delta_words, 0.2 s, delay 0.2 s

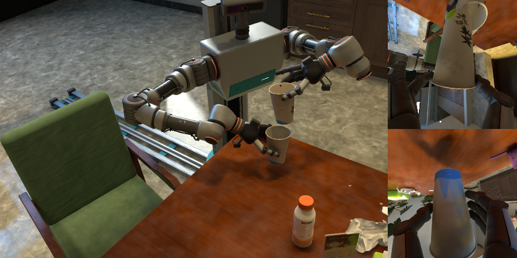R 203 924 1080, 83 53 -15, 17 1 99, 65, tips 0 -46 145, 23 33 147, 0 37 147, -23 38 147. L 235 711 1120, -83 55 2, -6 -6 -100, 75, tips 0 50 145, 23 -91 138, 0 -43 146, -23 -91 138. Base. Camera 1050, -6 60 80, 99 11 0

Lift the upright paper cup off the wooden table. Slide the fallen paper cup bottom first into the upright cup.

R right 3 away 30 ccw 3 close 15t500503500i500498500m500498500r500498500 L left 13 up 1 near 12 tipaway 4 ccw 1 tipleft 5 close 15t500497500i500500500m500507500r500500500 B500500500
